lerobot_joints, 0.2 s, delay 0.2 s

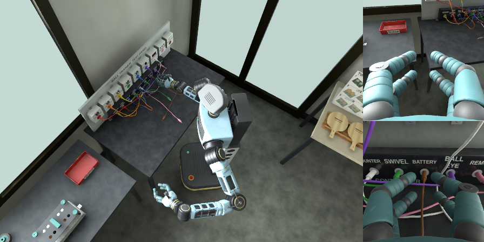R joints -30 -6 42 118 22 -14 83, 351 -556 74, 77 -60 -23, -61 -79 1, 22, tips 19 -19 131, 19 19 131, -19 26 131, -19 -19 131. L joints -47 54 56 119 123 -64 31, 403 357 254, 58 -70 -42, -77 -64 0, 21, tips 19 19 131, 19 -19 131, -19 -19 131, -19 19 131. Torso joints 663. Base. Camera 343 672 1731, -7 -45 -89, -99 11 3
{"right_j1.pos": -29.9, "right_j2.pos": -6.4, "right_j3.pos": 42.0, "right_j4.pos": 118.1, "right_j5.pos": 22.2, "right_j6.pos": -14.5, "right_j7.pos": 82.5, "right_grip.pos": 20, "right_thumb_x.pos": 18.6, "right_thumb_y.pos": -19.1, "right_thumb_z.pos": 131.3, "right_index_x.pos": 18.6, "right_index_y.pos": 19.3, "right_index_z.pos": 130.9, "right_middle_x.pos": -18.6, "right_middle_y.pos": 25.9, "right_middle_z.pos": 131.0, "right_ring_x.pos": -18.6, "right_ring_y.pos": -19.4, "right_ring_z.pos": 130.9, "left_j1.pos": -47.0, "left_j2.pos": 54.1, "left_j3.pos": 56.2, "left_j4.pos": 118.8, "left_j5.pos": 123.4, "left_j6.pos": -63.9, "left_j7.pos": 31.2, "left_grip.pos": 19, "left_thumb_x.pos": 18.6, "left_thumb_y.pos": 18.7, "left_thumb_z.pos": 131.3, "left_index_x.pos": 18.6, "left_index_y.pos": -18.9, "left_index_z.pos": 131.1, "left_middle_x.pos": -18.6, "left_middle_y.pos": -19.1, "left_middle_z.pos": 131.0, "left_ring_x.pos": -18.6, "left_ring_y.pos": 18.8, "left_ring_z.pos": 131.0, "t1.pos": 663.4, "forward.pos": 0.0, "left.pos": 0.0, "turn_left.pos": 0.0}

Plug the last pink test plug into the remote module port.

{"right_j1.pos": -36.6, "right_j2.pos": 1.9, "right_j3.pos": 45.9, "right_j4.pos": 132.1, "right_j5.pos": 28.2, "right_j6.pos": -44.8, "right_j7.pos": 87.9, "right_grip.pos": 20, "right_thumb_x.pos": 18.6, "right_thumb_y.pos": -19.1, "right_thumb_z.pos": 131.3, "right_index_x.pos": 18.6, "right_index_y.pos": 19.6, "right_index_z.pos": 131.0, "right_middle_x.pos": -18.6, "right_middle_y.pos": 19.8, "right_middle_z.pos": 131.0, "right_ring_x.pos": -18.6, "right_ring_y.pos": -19.2, "right_ring_z.pos": 130.9, "left_j1.pos": -47.0, "left_j2.pos": 54.1, "left_j3.pos": 56.3, "left_j4.pos": 118.8, "left_j5.pos": 123.4, "left_j6.pos": -63.9, "left_j7.pos": 31.3, "left_grip.pos": 20, "left_thumb_x.pos": 18.6, "left_thumb_y.pos": 18.9, "left_thumb_z.pos": 131.3, "left_index_x.pos": 18.6, "left_index_y.pos": -19.2, "left_index_z.pos": 131.2, "left_middle_x.pos": -18.6, "left_middle_y.pos": -19.4, "left_middle_z.pos": 131.1, "left_ring_x.pos": -18.6, "left_ring_y.pos": 19.2, "left_ring_z.pos": 131.1, "t1.pos": 663.1, "forward.pos": 0.1, "left.pos": -0.1, "turn_left.pos": 0.0}
